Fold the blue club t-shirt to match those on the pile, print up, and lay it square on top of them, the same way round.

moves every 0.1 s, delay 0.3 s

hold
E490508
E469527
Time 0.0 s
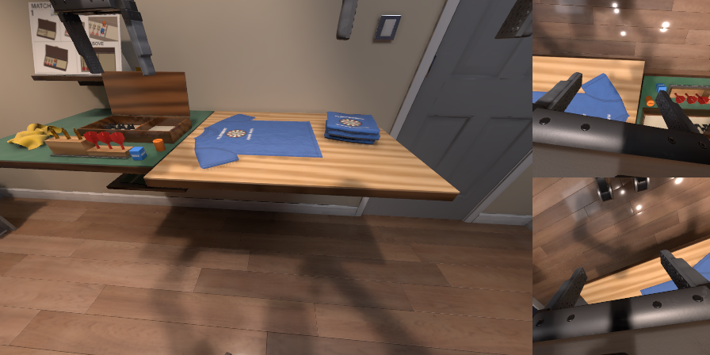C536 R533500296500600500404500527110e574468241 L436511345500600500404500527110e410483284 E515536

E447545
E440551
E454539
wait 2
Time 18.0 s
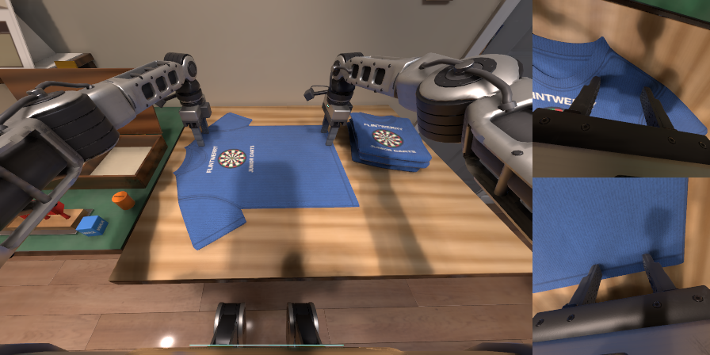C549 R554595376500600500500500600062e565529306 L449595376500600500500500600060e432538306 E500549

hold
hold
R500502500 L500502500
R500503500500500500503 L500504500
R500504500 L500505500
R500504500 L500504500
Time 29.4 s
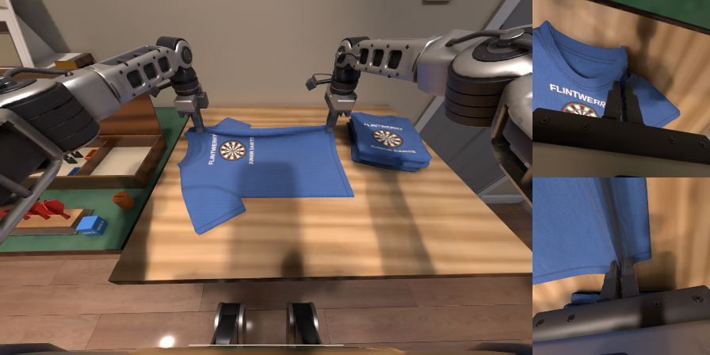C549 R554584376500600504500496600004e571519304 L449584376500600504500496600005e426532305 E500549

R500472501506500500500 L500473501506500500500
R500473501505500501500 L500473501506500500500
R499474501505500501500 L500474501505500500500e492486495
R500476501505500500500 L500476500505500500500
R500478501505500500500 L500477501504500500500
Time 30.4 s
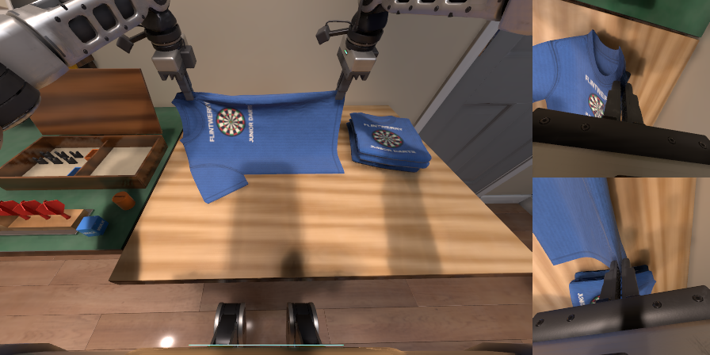C549 R554558376500598522500478598004e580503297 L449558376500598521500479598005e418521302 E500549

hold
L500500501
hold
hold
L500500500501500500500
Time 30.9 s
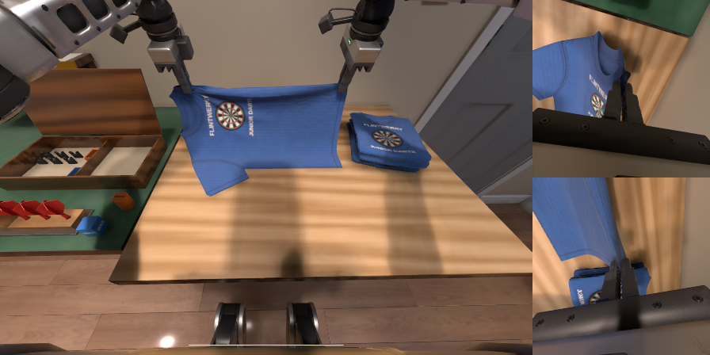C549 R554554377500597524500476597004e580501296 L449554376500597524500476597005e417520302 E500549

hold
hold
hold
hold
hold
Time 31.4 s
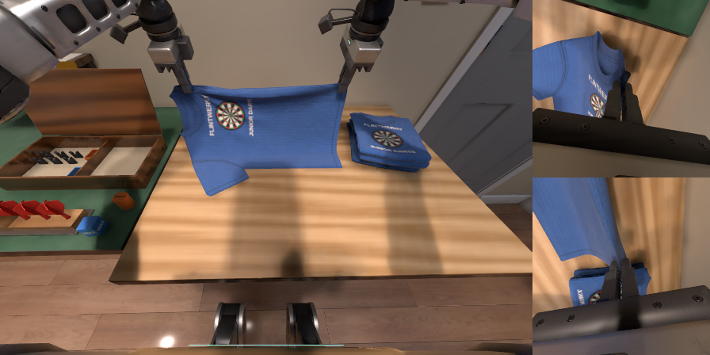C549 R554554377500597524500476597004e580501296 L449554377500597524500476597005e417520301 E500549

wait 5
R500493501502500500500 L500493500502500500500
R500486501504500500500 L500486501503500500500
R500480501505500500500 L499480502504500500500
R500478502505500500500 L500478502505500501500
R500475503505500500500 L500475502506500501500
R500473502506500500500 L500472502506500500500
R501470502507500500500 L500470502507500500500
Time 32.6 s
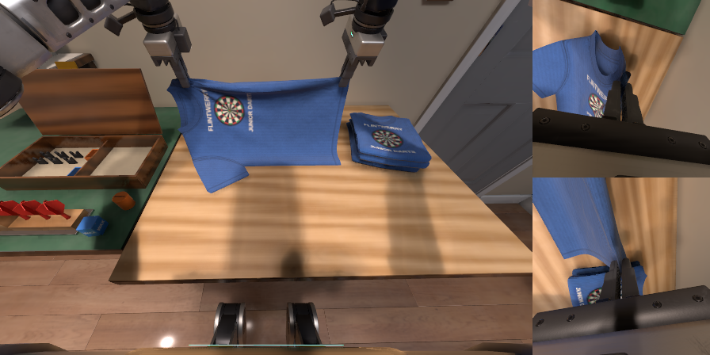C549 R554548377500596529500471596004e581498294 L449548377500596529500471596005e416517301 E500549

R501469503507501500500 L500469502507500500500
R500468503507501500500 L500468503507500500500e500484495
R499467503507500500500 L500468503508500500500
R500468502508499500500 L500468502508500500500
R500469502508500500500 L500468502507500500500
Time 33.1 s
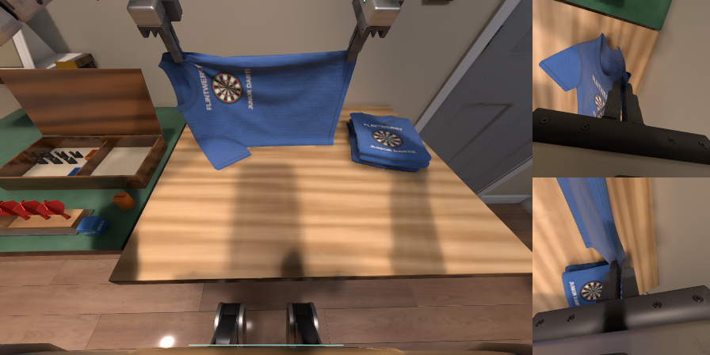C549 R554532378500592540501460592004e582492290 L449532378500592540500460592005e416510299 E500549

R500470503507500500500 L500469503507500501500
R500471503506500500500 L500471503507500501500
R500473502506500500500 L499474502506500500500
R500476502506500500500 L499476502505500500500
R500480502505500500500 L500480502505500500500
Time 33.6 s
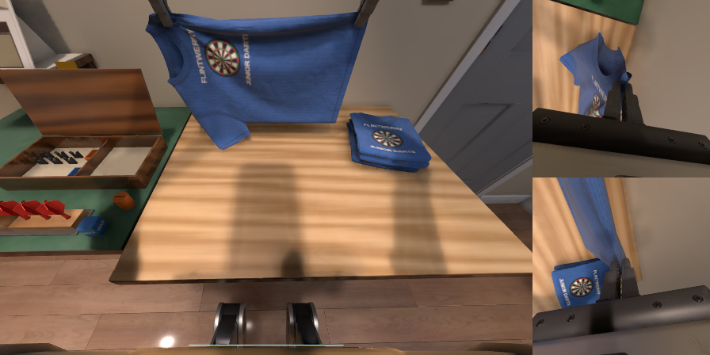C549 R554516380500586552500448586004e581487287 L449515380500586552500448586005e418504297 E500549

R500484501504500500500 L501484501504500500500
R500491501 L500491500
hold
hold
R500500500
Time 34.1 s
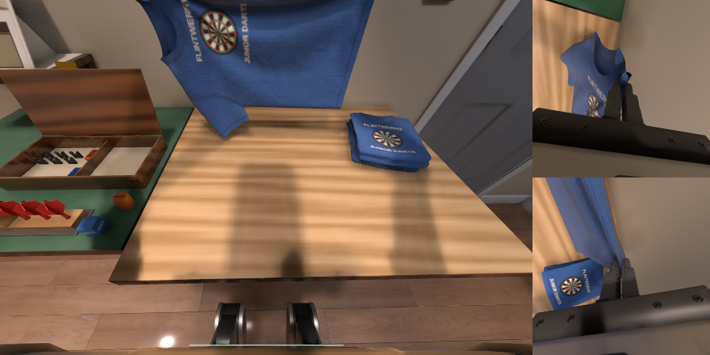C549 R554505380500581558500442581004e580485285 L449505380500581558500442581005e419500296 E500549

hold
hold
hold
hold
hold
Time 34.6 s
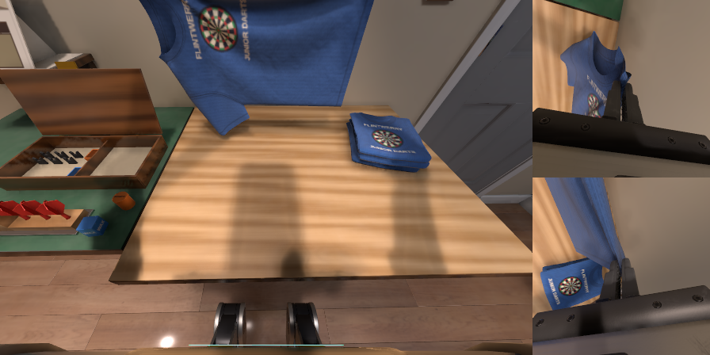C549 R554504380500581559500441581004e580485285 L449504380500581559500441581005e419500296 E500549

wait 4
R500500504502500500500 L500499504502500500500
R500499508503500500500 L500499509504500500500
R500499512505500500500 L500499512505500500500
R499499514506500500500 L500499514506500500500
R500499515506500500500 L500499515506500500500
R500499514506500500500 L500499514506500500500
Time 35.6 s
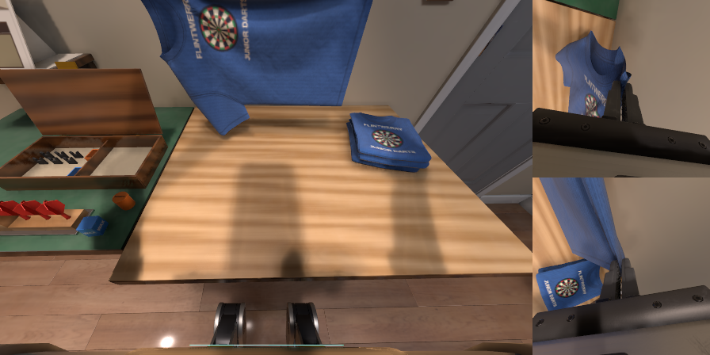C549 R554504383500579561500439579004e580485286 L449504383500579561500439579005e419500296 E500549

R500500512505500500500 L500499512505500500500
R500501509504500500500 L500500509504500500500
R500505503 L500506503
R500511496 L500512496e488503497
R500514491499500500500e511497492 L500515491499500500500e486505496
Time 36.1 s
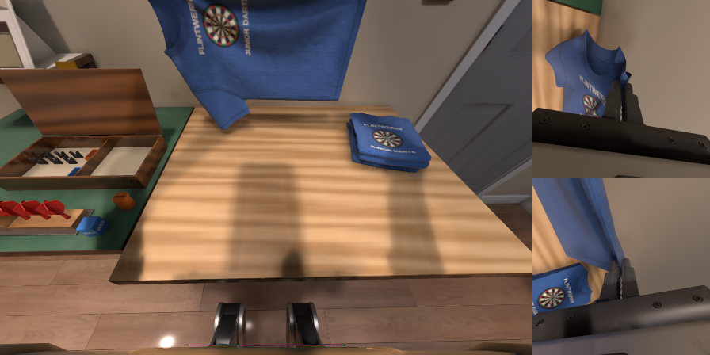C549 R554504390500572569500431572004e578487288 L449504390500572569500431572005e421502298 E500549

R501515489 L500515489
R501515488498500500500 L500515488498500500500
R501515486497500500500 L500515486497500500500
R500514483497500500500 L500514483497500500500
R500514481497500500500 L499514482497500500500
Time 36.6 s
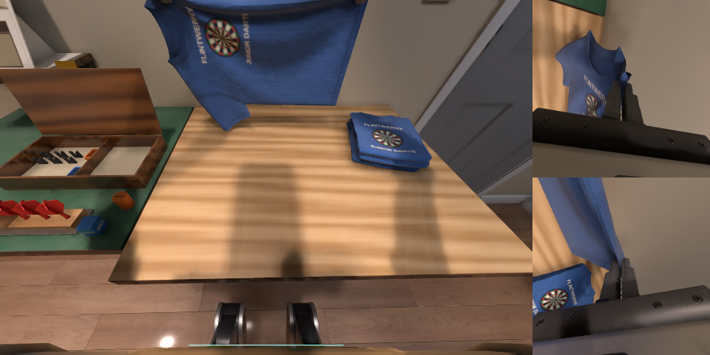C549 R554511386500573568500432573004e584486285 L449511386500573568500432573005e414505296 E500549

R500514481497500500500 L500514481497500500500
R500515481497500500500 L501515480497500500500
R500515480497500500500 L500515480497500500500
R501516480497500500500 L500516481497500500500
R501517481497500500500 L500517481496500500500
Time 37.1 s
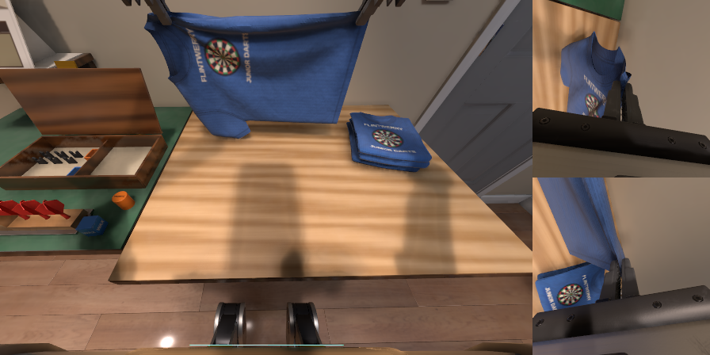C549 R554518377500577564500436577004e590486281 L449518377500576564500436576005e408509294 E500549

R500515482497500500500 L500516482497500500500
R500509488 L500509488498500500500
L500503496
R500501500499500500500
hold
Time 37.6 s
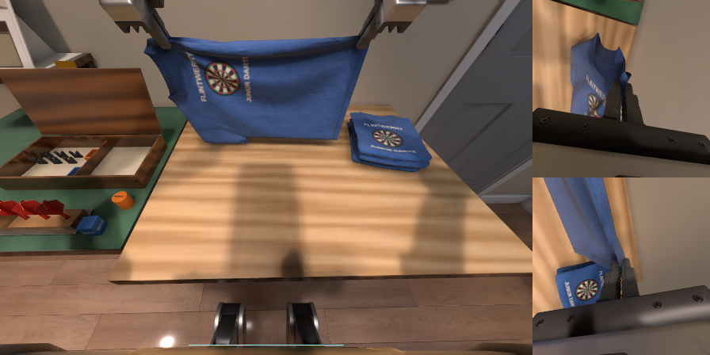C549 R554526367500580560500440580004e596486276 L449526367500580560500440580005e401513291 E500549

hold
hold
hold
hold
hold
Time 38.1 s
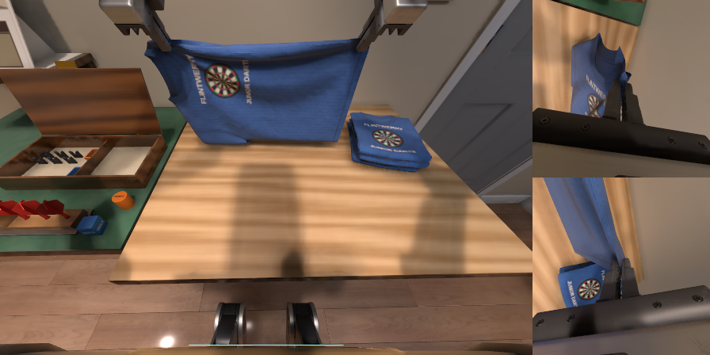C549 R554527367500580560500440580004e597486276 L449527367500580560500440580005e400513290 E500549

hold
hold
hold
hold
hold
